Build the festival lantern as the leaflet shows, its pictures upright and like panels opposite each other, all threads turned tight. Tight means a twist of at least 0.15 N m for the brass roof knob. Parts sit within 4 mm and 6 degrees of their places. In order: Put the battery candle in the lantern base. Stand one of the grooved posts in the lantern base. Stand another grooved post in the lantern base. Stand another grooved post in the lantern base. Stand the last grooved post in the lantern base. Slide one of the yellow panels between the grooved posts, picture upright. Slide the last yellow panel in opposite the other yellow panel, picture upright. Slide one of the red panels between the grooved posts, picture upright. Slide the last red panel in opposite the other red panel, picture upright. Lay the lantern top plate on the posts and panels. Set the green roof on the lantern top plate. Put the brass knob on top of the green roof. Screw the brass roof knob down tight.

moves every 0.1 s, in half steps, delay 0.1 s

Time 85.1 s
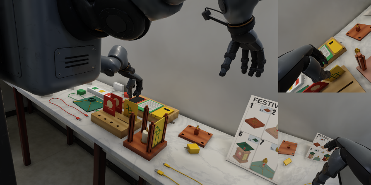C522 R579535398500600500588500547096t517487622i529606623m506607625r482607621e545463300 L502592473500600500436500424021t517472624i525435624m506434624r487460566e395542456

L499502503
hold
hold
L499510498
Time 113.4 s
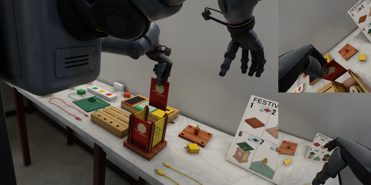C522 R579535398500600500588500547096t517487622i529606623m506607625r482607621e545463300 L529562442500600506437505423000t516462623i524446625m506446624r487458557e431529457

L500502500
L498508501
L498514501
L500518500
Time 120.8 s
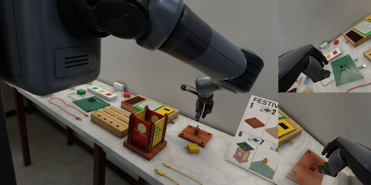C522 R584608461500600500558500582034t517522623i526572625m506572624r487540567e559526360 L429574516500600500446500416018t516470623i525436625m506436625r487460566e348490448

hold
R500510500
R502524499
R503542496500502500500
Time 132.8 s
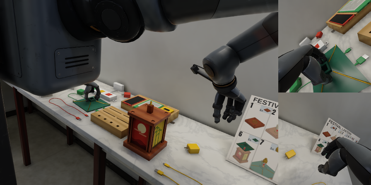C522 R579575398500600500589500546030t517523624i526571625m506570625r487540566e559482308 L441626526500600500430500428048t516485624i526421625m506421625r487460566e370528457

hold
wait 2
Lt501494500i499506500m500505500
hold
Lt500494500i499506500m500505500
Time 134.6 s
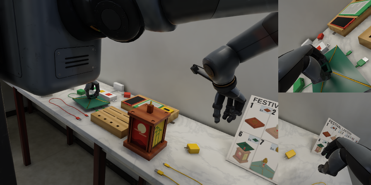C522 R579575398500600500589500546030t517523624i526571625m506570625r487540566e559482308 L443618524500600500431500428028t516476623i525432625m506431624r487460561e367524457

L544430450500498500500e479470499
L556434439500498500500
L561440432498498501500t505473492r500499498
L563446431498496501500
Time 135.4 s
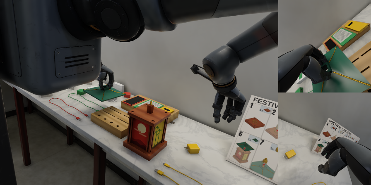C522 R578575398500600500589500546030t517523624i526571625m506570625r487540566e559482308 L468592497500600500434500425028t517476624i525432625m506431624r487458557e367521458

L567444434500498500500
L569446433498498501500
L569448433498498501500
L568452431500498500500
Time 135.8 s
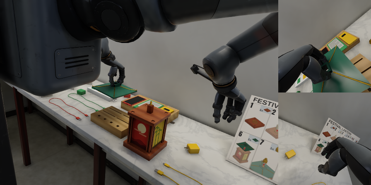C522 R579575398500600500589500546030t517523624i526571625m506570625r487540566e559482308 L483580482500600500436499423028t517476624i525432625m506431624r487458557e376524462

L570454427500498500500e571516515
L570460427500496500500e582514514
L569466425e585516507
L570470423500498500500e593516501
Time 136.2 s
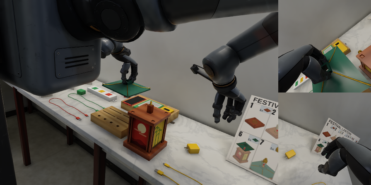C522 R579575398500600500589500546030t517523624i526571625m506570625r487540566e559482308 L499572466500600500437500422028t517476624i525432625m506431624r487458557e393528464

L572472422e597514495
L565480426500498500500e592510490
L558486434500498500500
L544494450
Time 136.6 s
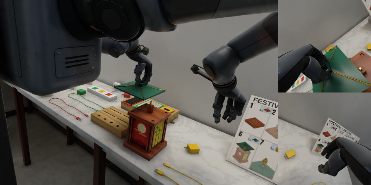C522 R579575398500600500589500546030t517523624i526571625m506570625r487540566e559482308 L513567450499600500439499421028t517476624i525432625m506431624r487458557e413530463

L526502468
L510506486
L503502496
hold
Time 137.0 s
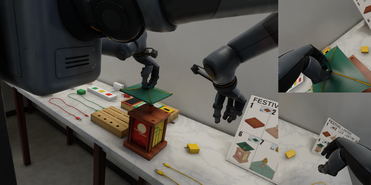C522 R579575398500600500589500546030t517523624i526571625m506570625r487540566e559482308 L517568446499600500439499421028t517476624i525432625m506431624r487458557e418532461

hold
L500498500500498500500
hold
hold
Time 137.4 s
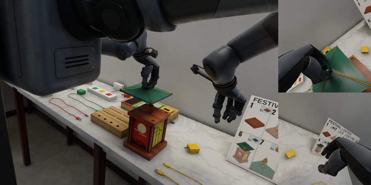C522 R579575398500600500589500546030t517523624i526571625m506570625r487540566e559482308 L517568446500600500440499420028t517476624i525432625m506431624r487458557e418532461

L501500493
L504500482
L508502469499500498500
L513502460
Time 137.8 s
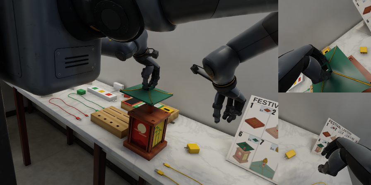C522 R579575398500600500589500546030t517523624i526571625m506570625r487540566e559482308 L518568442500600499440500420028t517476624i525432625m506431624r487458557e420533460

L516502453499500498500
L515502456
L510502468
L507502478499500498500
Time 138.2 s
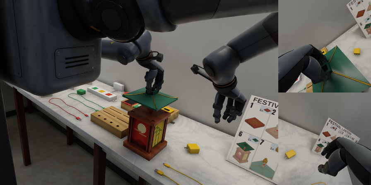C522 R579575398500600500589500546030t517523624i526571625m506570625r487540566e559482308 L522569433501600499440500420028t517476624i525432625m506431624r487458557e426535456

L502506490
L498514496e500500500
L498524501e497502499
L500532500e496506497
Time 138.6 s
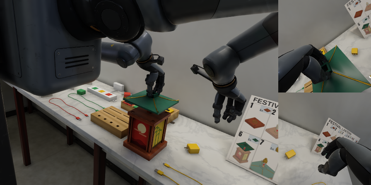C522 R579575398500600500589500546030t517523624i526571625m506570625r487540566e559482308 L522572432501600499440500420028t517476624i525432625m506431624r487458557e426535456

L500538500
L500542500
L500540500
L500536500
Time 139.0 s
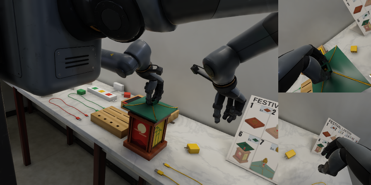C522 R579575398500600500589500546030t517523624i526571625m506570625r487540566e559482308 L522581432501600499440500420028t517476624i525432625m506431624r487458557e425538454

L500520500
hold
hold
hold
Rt500495500i500504500m500505500 L499502498500498500500t501486497i499508498m500506498
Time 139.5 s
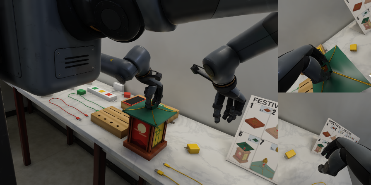C522 R579575398500600500589500546030t517523624i526571625m506570625r487540566e559482308 L522584432502600499440500420028t517476624i525432625m506431624r487458557e425539454

Ri500505500m500506500 Lt501500500i500501500m500501500
Lt500501500i500499500m500499500
R499500498t500498500 L500500500500498500500t500501500i500498500m500498500
R495494494500498500500 Lt500501500i500498500m500498500
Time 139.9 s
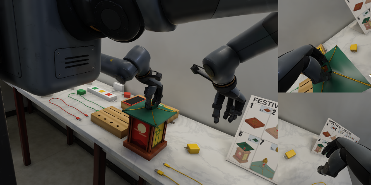C522 R578575398500600500589500546040t517519624i526575625m506576625r487540566e559482308 L522584432502600499440500420032t516478624i526430625m506430624r487458557e425539454

R492484489500494500500 L500498500t500502500i500497500m500497500
R485470481500492500500 L499488498t500505500i501494500m500494500r500501504
R479460473500488500500 L497474499500502500500t500504500i500495500m500496500r500502506
R476456467500486500500 L496464502t500502500r500502506
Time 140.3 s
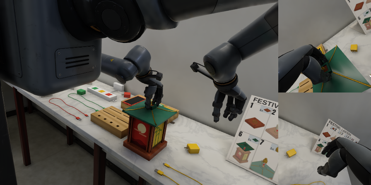C522 R576571394500600500586500551041t517518624i526576625m506576625r487540566e554473305 L522582432502600499441500419040t516482624i526425625m506425624r487459559e425539454

R476456467500486500500 L494460505i500500499r500501505e500482513
R476458467500486500500 L481470519r500500504
R477456469500486500500 L464484535
R477456469500488500500 L444492552
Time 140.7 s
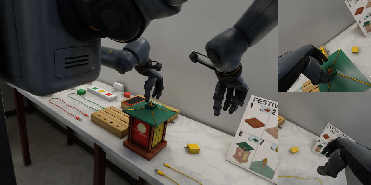C522 R571561387500600500580500560041t517518624i526576625m506576625r487540566e542458301 L519575434502600499440500420042t516483624i526425624m506424624r487460565e421536457

R478458471500488500500 L429494567500498500500r500500501
R482468478498490501500 L420496571e407478526
R487480484499494503500 L422498570501498502500
R495492491501496502500 L424500571
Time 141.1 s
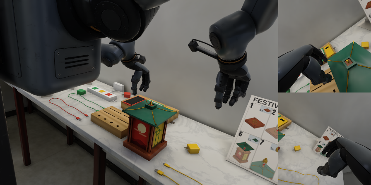C522 R567553381501600500575500566041t517518624i526576625m506576625r487540566e530449299 L503574448502600499441501419042t516483624i526424624m506424624r487460567e401532463

L425502573498498501500
L423500574e402462499
L421500573501498502500e408454496
L419500574501496502500e411450490
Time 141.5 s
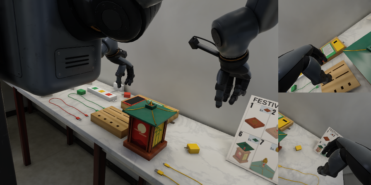C522 R567553381500600500574500567041t517518624i526576625m506576625r487540566e529448299 L486574464501600499442500419042t516483624i526424624m506424624r487460567e379524463

L419500574e417448483
L420500571500498500500e421444478
L423502572e431444475
L423500572500498500500e439442473
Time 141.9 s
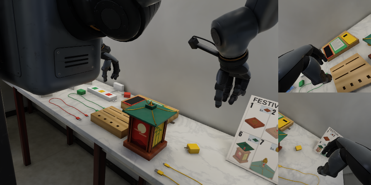C522 R567553381500600500574500567041t517518624i526576625m506576625r487540566e529448299 L468574480501600499443500418042t516483624i526424624m506424624r487460567e362512458

L419500574501496502500e448440473
L421502573
L421500573
L421500573500498500500
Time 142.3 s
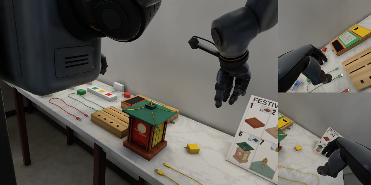C522 R567553381500600500574500567041t517518624i526576625m506576625r487540566e529448299 L451574496500600499445500417042t516483624i526424624m506424624r487460567e352500452

L421500573
L427500567500496500500
L436500558
L452500543
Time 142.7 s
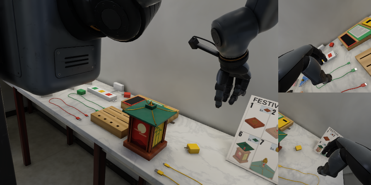C522 R567553381500600500574500567041t517518624i526576625m506576625r487540566e529448299 L434574511500600499446500416042t516483624i526424624m506424624r487460567e348492448

L471500526
L486500512
hold
hold
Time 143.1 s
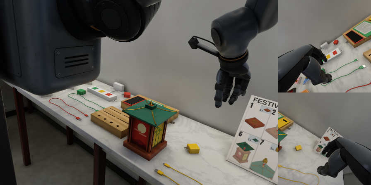C522 R567553381500600500574500567041t517518624i526576625m506576625r487540566e529448299 L429574516500600499446500416042t516483624i526424624m506424624r487460567e348491447

hold
R499500503
R495500507504502503500
R489498517509506509500
R481496528516510517500
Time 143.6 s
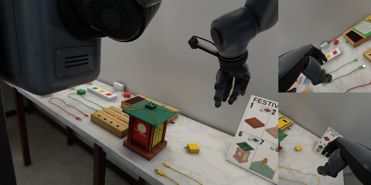C522 R566553382498600502575500566041t517518624i526576625m506576625r487540566e530449299 L429574516500600500446500416042t516483624i526424624m506424624r487460567e348491447

R474494541521516523500
R467488553527520531500
R462482565533524537500e522516502
R459474573537530544500e523516506
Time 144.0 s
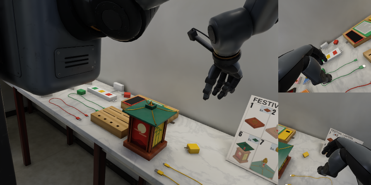C522 R559550393480596521583505556041t517518624i526576625m506576625r487540566e534452299 L429574516500600500446500416042t516483624i526424624m506424624r487460567e348491447

R458464580539534554500e528522506
R461452586543538561500e531526504
R466442590547542568500e535530507
R475432590548546574500
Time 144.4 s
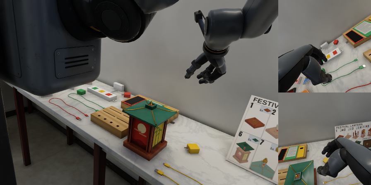C522 R549540412454569556588528537041t517518624i526576625m506576625r487540566e541458300 L429574516500600500446500416042t516483624i526424624m506424624r487460567e348491447

R489424587545550582500
R503418584545554591500
R517418577545556599500
R535426567542558602500
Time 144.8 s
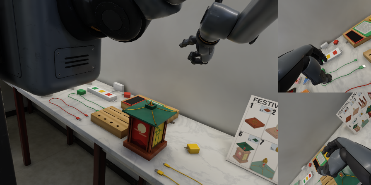C522 R548521432456513589566572522041t517518624i526576625m506576625r487540566e549467303 L429574516500600500446500416042t516483624i526424624m506424624r487460567e348491447

R552436556539558608500
R564454545535560615500
R571474537532560618500
R572500530529558620500
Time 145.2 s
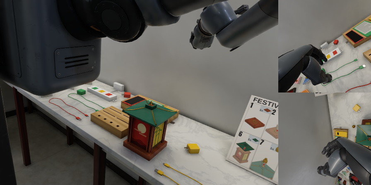C522 R561507444510470595501595530041t517518624i526576625m506576625r487540566e557478307 L429574516500600500446500416042t516483624i526424624m506424624r487460567e348491447

R567522524525558622500
R558544515519556623500
R547560507516556620500e518554527
R538564498509556613500e514546522 L500500500
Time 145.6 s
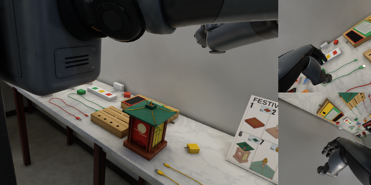C522 R578515448568495573443559557041t517518624i526576625m506576625r487540566e562490313 L429574516500600500446500416042t516483624i526424624m506424624r487460567e348491447

R530558489505556604500
R526544477503556596500
R523532470501556585500
R517520464500554577500
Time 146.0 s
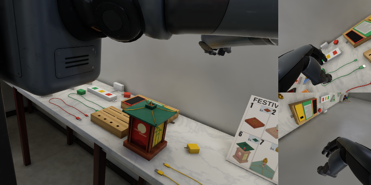C522 R585528444575552541447511584041t517518624i526576625m506576625r487540566e563493316 L429574516500600500446500416042t516483624i526424624m506424624r487460567e348491447

R510514463499550571500
R500510466498546564500
R493506470497544560500
R488504472496540554500
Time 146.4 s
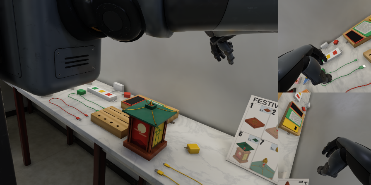C522 R585533435549586516481493598041t517518624i526576625m506576625r487540566e562489314 L429574516500600500446500416042t516483624i526424624m506424624r487460567e348491447

R483502475495536547500
R480500479495532543500
R480496483496526536500
R482496487496520531500
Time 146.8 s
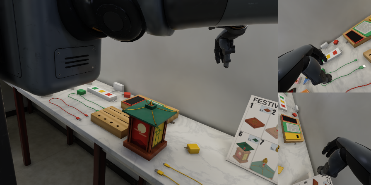C522 R580533430518598504510494599041t517518624i526576625m506576625r487540566e562486314 L429574516500600500446500416042t516483624i526424624m506424624r487460567e348491447

R486496490497516524500
R489498492498512517500
R493498495497508511500
R496498497498504505500
